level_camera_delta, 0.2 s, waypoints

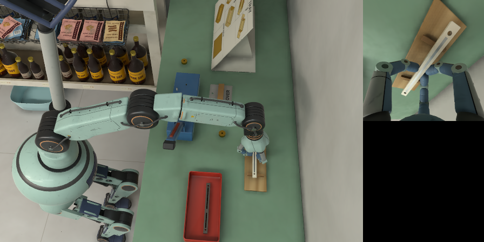R 229 1297 671, 16 99 -3, 98 -16 -9, 12, tips 0 -18 132, 9 8 129, -10 8 130. Base. Camera 1334, -3 84 54, 100 4 0

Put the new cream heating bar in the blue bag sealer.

R475479531500501506488t500506496i497496497m503496498 B500500500
